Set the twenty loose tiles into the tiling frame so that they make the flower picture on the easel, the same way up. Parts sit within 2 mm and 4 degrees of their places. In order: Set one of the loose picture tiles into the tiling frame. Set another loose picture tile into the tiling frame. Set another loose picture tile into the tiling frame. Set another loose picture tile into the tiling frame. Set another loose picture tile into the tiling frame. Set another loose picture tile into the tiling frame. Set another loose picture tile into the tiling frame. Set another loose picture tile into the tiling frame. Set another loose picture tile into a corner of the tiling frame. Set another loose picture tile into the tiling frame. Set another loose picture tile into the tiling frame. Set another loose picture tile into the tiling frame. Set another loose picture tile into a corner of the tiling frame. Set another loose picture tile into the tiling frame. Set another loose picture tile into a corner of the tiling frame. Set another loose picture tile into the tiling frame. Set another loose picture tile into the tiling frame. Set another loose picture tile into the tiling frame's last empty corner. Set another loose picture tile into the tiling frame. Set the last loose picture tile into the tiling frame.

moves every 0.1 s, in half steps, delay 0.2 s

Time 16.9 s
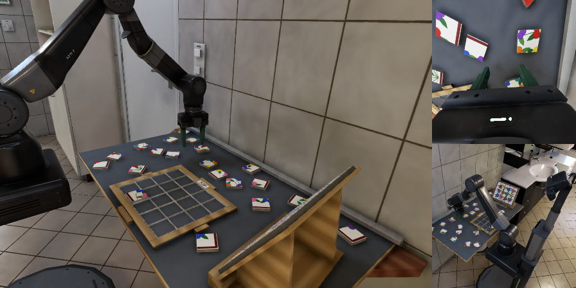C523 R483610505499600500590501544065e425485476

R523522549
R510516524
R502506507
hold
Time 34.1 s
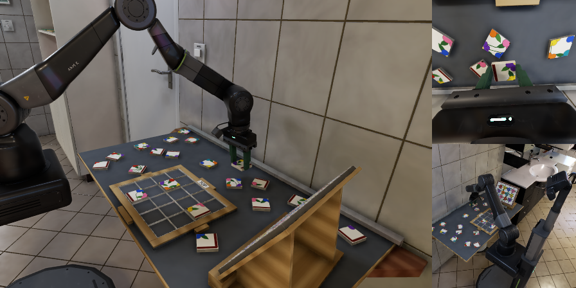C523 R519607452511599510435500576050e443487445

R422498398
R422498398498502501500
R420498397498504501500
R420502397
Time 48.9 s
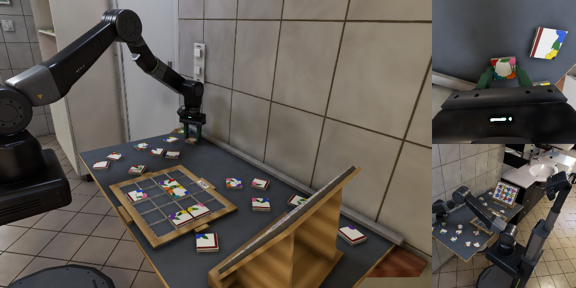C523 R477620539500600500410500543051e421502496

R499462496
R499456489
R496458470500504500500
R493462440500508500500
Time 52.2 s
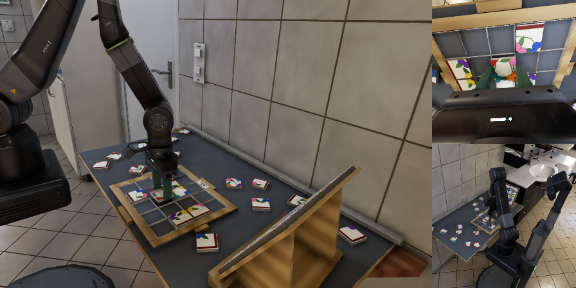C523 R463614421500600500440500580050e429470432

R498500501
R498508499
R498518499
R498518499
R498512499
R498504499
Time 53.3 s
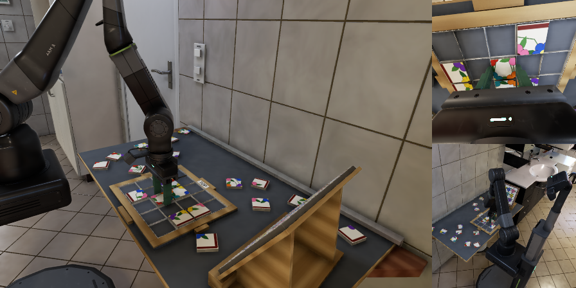C523 R463618421500600500440500580050e432473433

hold
hold
R498498499
R498490499
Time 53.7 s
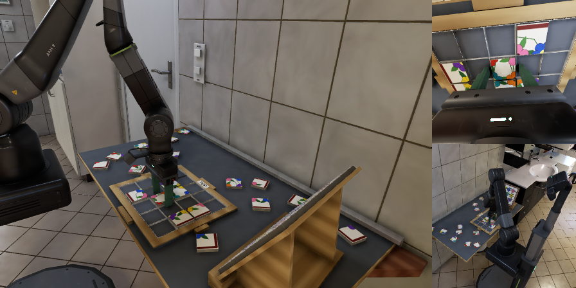C523 R463618421500600500440500580065e433473433

R498478499
R496468507
R493462517500504500500
R488464540500510500500
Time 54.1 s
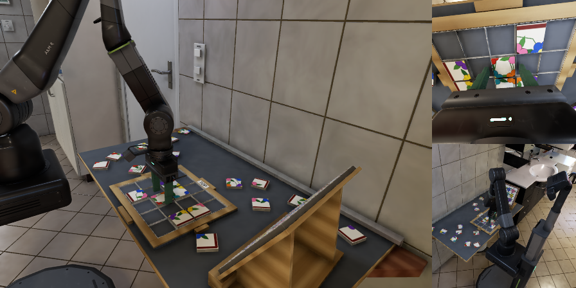C523 R463614421500600500440500580065e429470433

R482470568498518499500
R477478591498524499500
R473488605500526500500
R472494609502526501500
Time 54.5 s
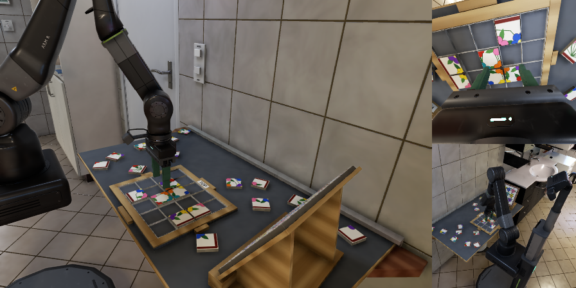C523 R460608435500600499450501587065e421465441

R472498609502528501500
R472498609502528499500
R472500609501528498500
R472502609500528500500
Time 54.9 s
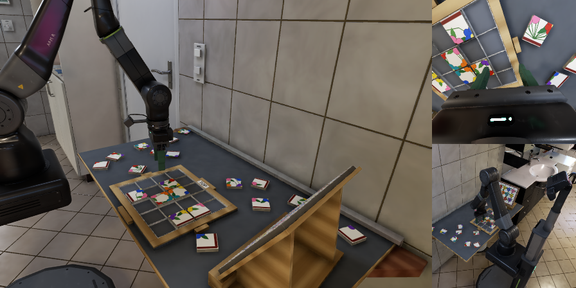C523 R455607456500600500467500594065e416465451

R474506611502526501500
R474512609502528501500
R474522609502528501500
R475532601502526501500
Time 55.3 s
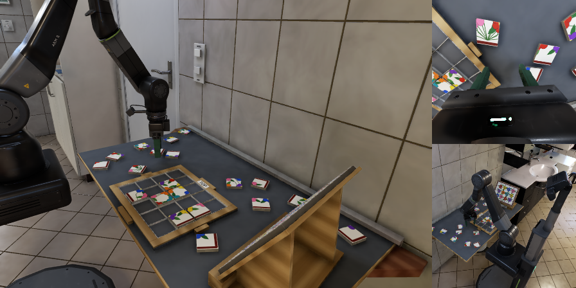C523 R448609484500600499491501600065e408468468

R478536589502522501500
R483532566502516501500
R489522536502510501500
R495518515
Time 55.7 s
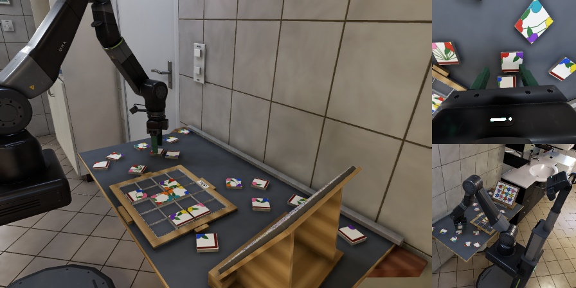C523 R444616504500600499507501600065e406475482

R499518504
R501514498
hold
hold
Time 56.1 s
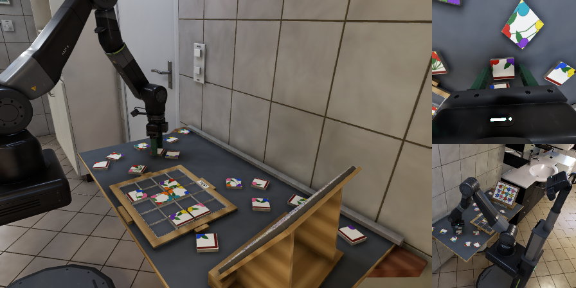C523 R443620506500600500509500600065e407478485

hold
hold
hold
R499500496
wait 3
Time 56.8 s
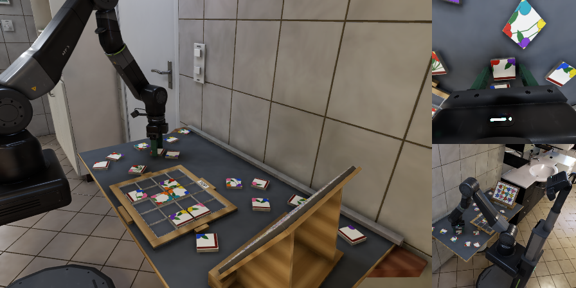C523 R443620505500600500509500600065e408478485

R500498500500502500482
hold
hold
hold
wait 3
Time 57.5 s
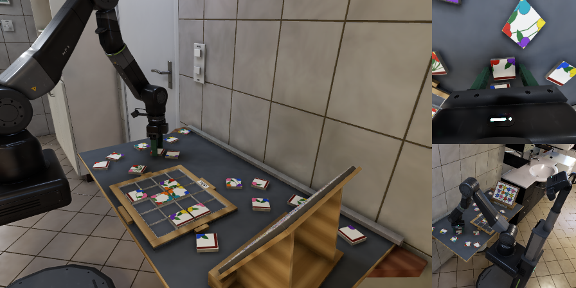C523 R444620506500600500510500599065e408479485

hold
R499490498
R499476498500500500495
R499464496501498498500
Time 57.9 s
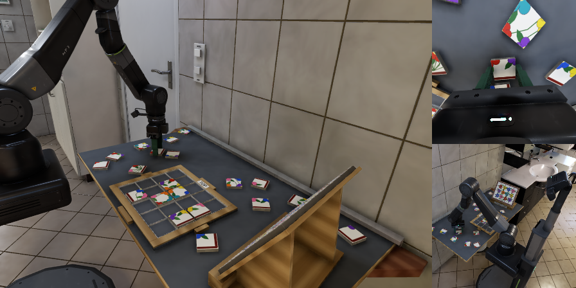C523 R444620506500600500510500599051e408479485

R502458494501494498500
R503458484500482500500
R507462469500462500500
R512472453500444500500
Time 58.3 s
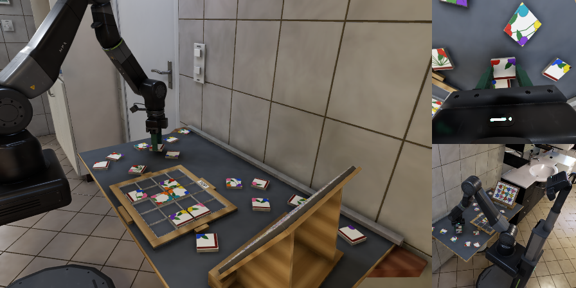C523 R444612505501600500506500600050e404472479

R515484442500432500500
R517492436500426500500
R515496434498422499500
R515498436498420499500
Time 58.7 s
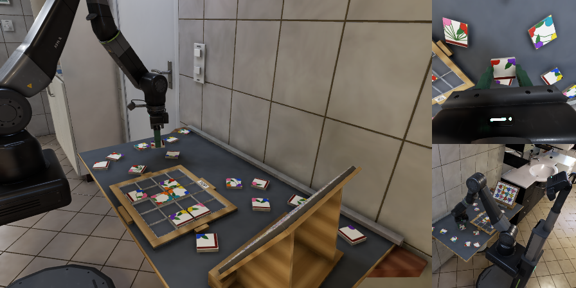C523 R447607494500600501462499592050e406468471

R515498436500422500500
R515498436500422500500
R515498436500420500500
R515500436498420499500
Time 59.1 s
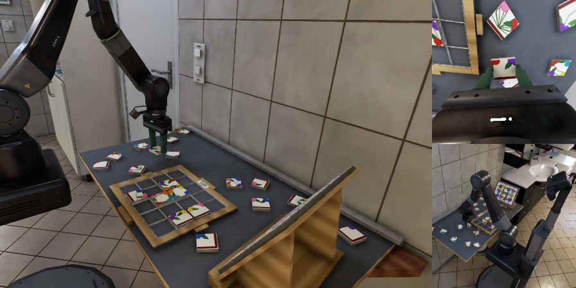C523 R450607479500600501416500555050e410466464

R515500434498422499500
R517502436500422500500
R515510436501422498500
R514518439501426498500
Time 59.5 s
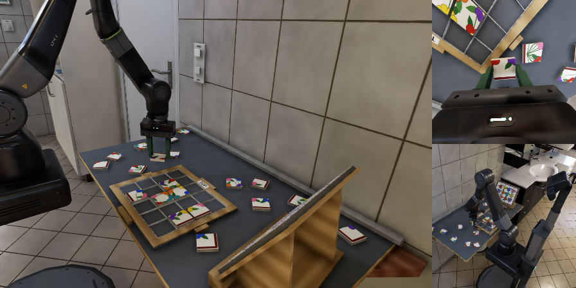C523 R454607465500600500400500497050e414466457

R511522447500434500500
R507522460498450499500
R505518476498472499500
R501510490500488500500
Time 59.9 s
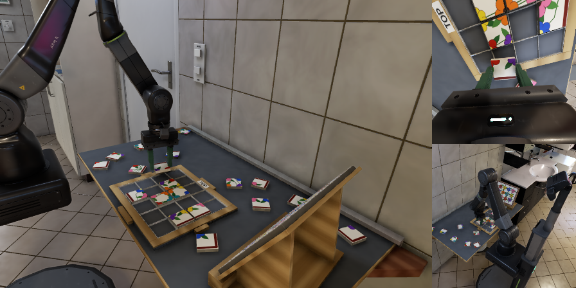C523 R457612453500600500415500447050e421469452

hold
hold
hold
hold
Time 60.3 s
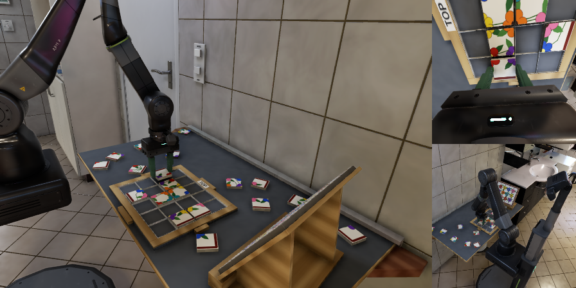C523 R457614451500600500420500440050e423470452

hold
R498500501
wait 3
R498508499
R498518499
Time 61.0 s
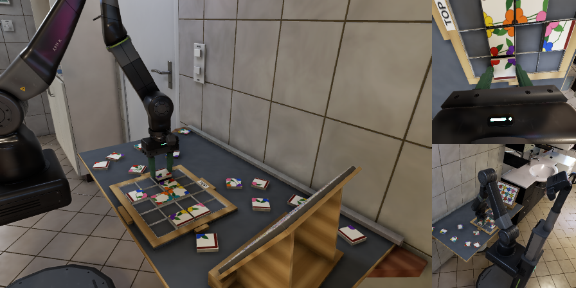C523 R457614451500600500420500440050e423470452

R498518501
R498512499
R498504499
hold
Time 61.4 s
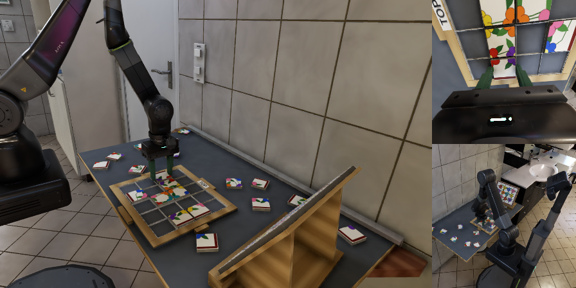C523 R457618451500600500420500440050e425472454

hold
hold
R498500499500500500515
hold
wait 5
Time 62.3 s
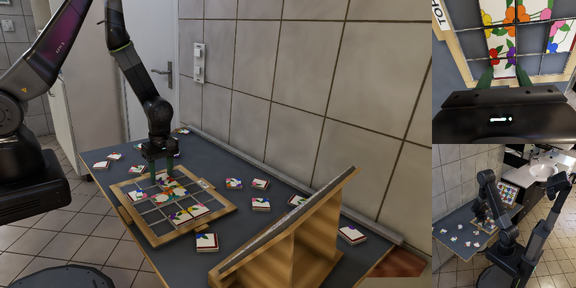C523 R457618451500600500420500440050e425473454

hold
hold
hold
R498492499
R498478499
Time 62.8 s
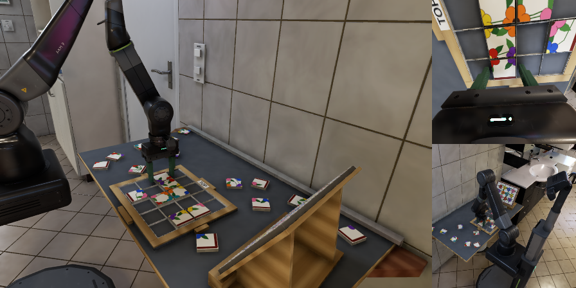C523 R457618451500600500420500440065e426473454

R498466506
R499462518500504500500
R501464546500512500500
R504470580500520500500
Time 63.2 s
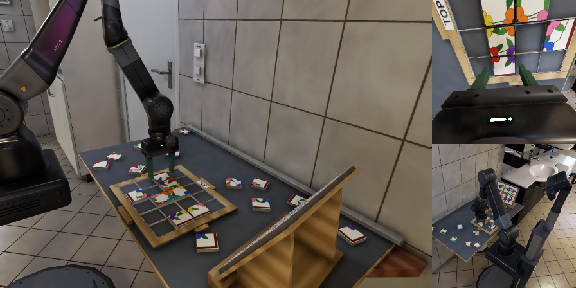C523 R457613452500600500420500440065e421468453

R504478606500526500500
R505488618500530500500
R507496625500532500500
R507498627500534500500
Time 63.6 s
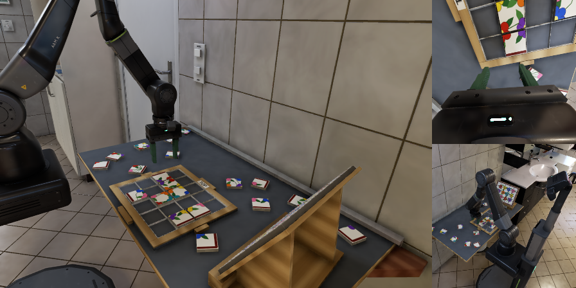C523 R458607471500600500411500454065e414468462

R505498624502534501500
R505498624502532499500
R507498625502532499500
R507500625502532501500
